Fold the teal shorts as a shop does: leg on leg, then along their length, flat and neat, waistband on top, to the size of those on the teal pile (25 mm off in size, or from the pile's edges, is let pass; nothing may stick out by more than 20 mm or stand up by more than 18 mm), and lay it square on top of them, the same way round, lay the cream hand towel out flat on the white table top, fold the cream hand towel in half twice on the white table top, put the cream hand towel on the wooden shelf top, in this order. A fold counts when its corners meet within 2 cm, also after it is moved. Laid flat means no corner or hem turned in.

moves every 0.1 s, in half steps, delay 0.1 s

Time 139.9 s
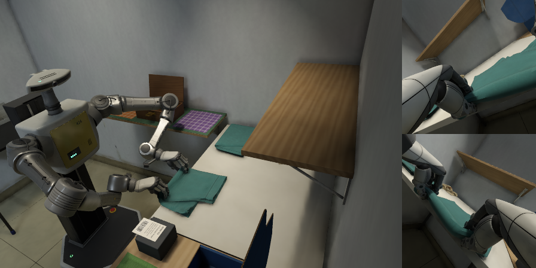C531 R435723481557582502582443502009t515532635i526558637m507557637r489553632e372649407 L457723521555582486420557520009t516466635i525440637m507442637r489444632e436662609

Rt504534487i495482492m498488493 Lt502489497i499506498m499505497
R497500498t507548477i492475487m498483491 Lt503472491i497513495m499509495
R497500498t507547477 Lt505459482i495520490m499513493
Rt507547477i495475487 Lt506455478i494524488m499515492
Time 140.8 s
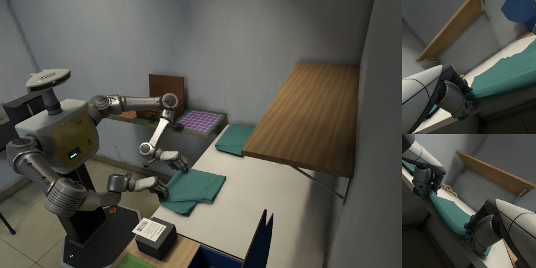C531 R435723481557582502582443502004t516535635i525555636m506556638r489555633e372649407 L457723521555582486420557520004t516463635i525443636m507443637r489447632e436662609

Rt506545478 Lt506456478
Rt506545477 Lt506455478i494525488m495516492
Rt506545477 Lt506455478
Rt506545477 Lt506455478
Rt506545477 Lt506455477i493525488m495517491
R498496499t506545478 L498494499t506455477e502492497
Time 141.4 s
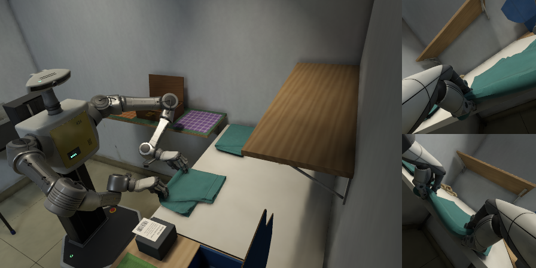C531 R435723481557582502582443502004t516535635i525555636m506556638r489555633e372649407 L457723521555582486420557519003t516463635i525444636m510443637r489447632e436662609

R498488499t506545478e502486501 L500486500t506454477e501486496
R497478500t506545478e503476502 L500478500t506454477e501476496
R497470500t506545478e502470501 L497470500t506454477e500470497
R496462499t506545478e500464500 L497460500t506454477m497518491e500464497
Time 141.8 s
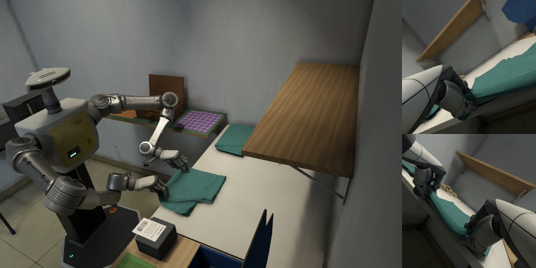C531 R435720481557582502582443502004t516536635i525555636m506556638r489555633e372646407 L457720521555582487420557520003t516463635i526445636m508443637r489447632e436659609

R496454499t506545478e498458499 L497454500t506454477e500460497
R498448499t506545478e498454499 L498448499t506454477e500454500
R498444499t506545478e498450499 L498444499t506454477e500452500
R498448499t506545478e498452499 L497448500t506454477e500452500
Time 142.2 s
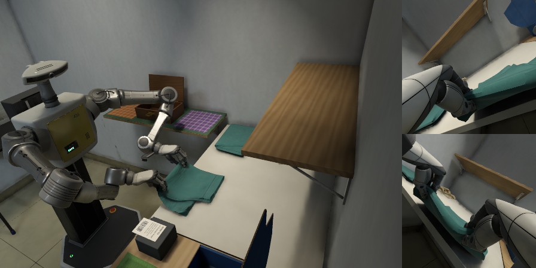C531 R435711481557582502582443502004t516536635i525554636m507556638r489555633e372637407 L457711521555582486420557520003t516463635i526445636m505444638r489448631e436650609

R497452500t506545478e500456500 L497450500t506454477e501454498
R496458499t506545478e500462500 L499456502t506454477e500458500
R497458498t506545478e500462500 L499458502t506454477e498462499
R498460499t506545478e500462500 L497460500t507454477e500462497
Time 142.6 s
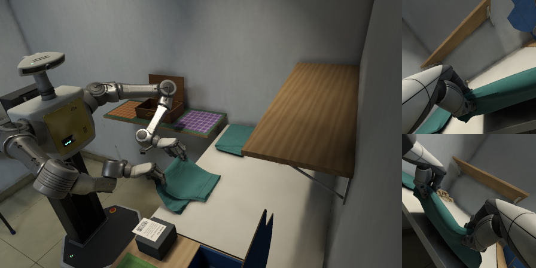C531 R435701481557582502582443502004t516536635i525554636m507556638r489555633e372627407 L457701521555582486420557520003t516463635i526445636m505444638r489448631e436640609

R498462499t506545478e502462501 L497460500t507454477e501462496
R496466499t506545478e502466501 L497464500t506454477e500466497
R496460499t506545478e500462500 L497460500t506454477e500462497
R496456499t506545478e500460500 L497458500t506454477e500460497
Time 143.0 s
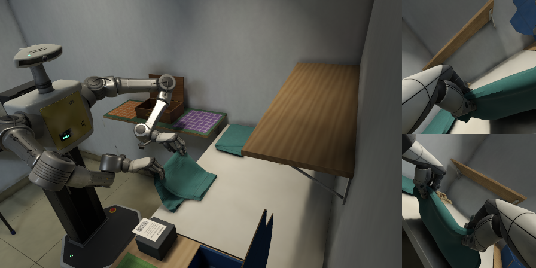C531 R435693481557582502582443502003t516536635i525555636m507556638r489555633e372619407 L457693521555582486420557520003t516463635i526445636m505444638r489448631e436632609

R498456499t506545478e500460500 L497456500t507454477e498462499
R498456499t506545478e500460500 L497456500t507454477e500458500
R496456499t506545478e500458500 L498454499t506454477e501456496
R496454499t506545478e500456500 L498454499t506454477e501456498
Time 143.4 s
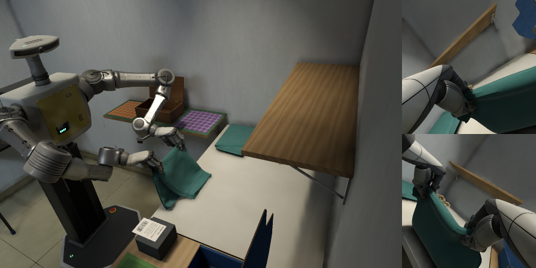C531 R436684481557582502582443502003t516536635i525554636m507556638r489555633e372610407 L457684521555582486420557520003t516463635i526445636m505444638r489448631e436623609

R497456500t506545478e500458500 L497456500t507454477e500460497
R498458499t506545478e502460501 L497458500t507454477e500460497
R497458498t506545478e500460500 L497456500t506454477e501458498
R496460499t506545478e500464500 L497460500t506454477e500464497
